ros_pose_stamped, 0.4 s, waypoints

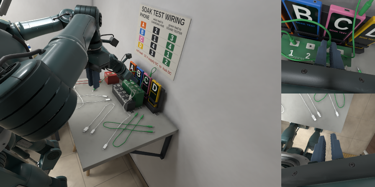R 330 -218 312, 6 3 -100, 44 -90 0, 13. L 642 7 150, 76 1 -65, 1 -100 0, 9. Base. Camera 192 -689 606, 49 68 -55, 85 -51 14
right_pose: {position: {x: 0.3304, y: -0.2176, z: 0.3119}, orientation: {x: -0.974, y: -0.225, z: -0.034, w: 0.008}}
right_gripper: {position: 0.0127}
left_pose: {position: {x: 0.6419, y: 0.0075, z: 0.1497}, orientation: {x: -0.907, y: -0.003, z: -0.421, w: 0.002}}
left_gripper: {position: 0.0085}
base: {forward: 0.0000, left: 0.0000, turn_left: 0.000}

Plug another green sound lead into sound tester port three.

right_pose: {position: {x: 0.3304, y: -0.2175, z: 0.3119}, orientation: {x: -0.974, y: -0.224, z: -0.035, w: 0.008}}
left_pose: {position: {x: 0.6418, y: 0.0077, z: 0.1382}, orientation: {x: -0.904, y: -0.003, z: -0.427, w: 0.003}}
left_gripper: {position: 0.0000}
base: {forward: -0.0001, left: -0.0001, turn_left: 0.000}
